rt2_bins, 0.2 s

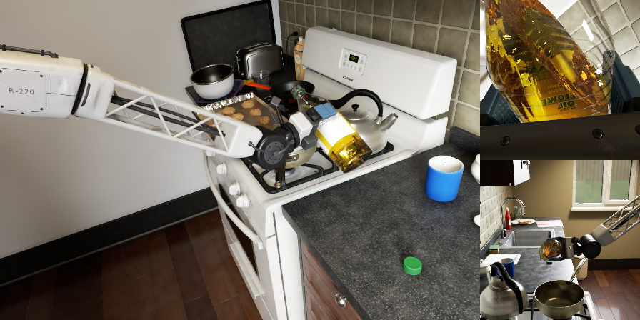R 1066 114 1136, 99 16 0, 8 -47 88, 78. Camera 635 -596 1556, 22 82 -52, 93 -35 -15

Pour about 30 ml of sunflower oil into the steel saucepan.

0 123 147 123 108 123 126 51
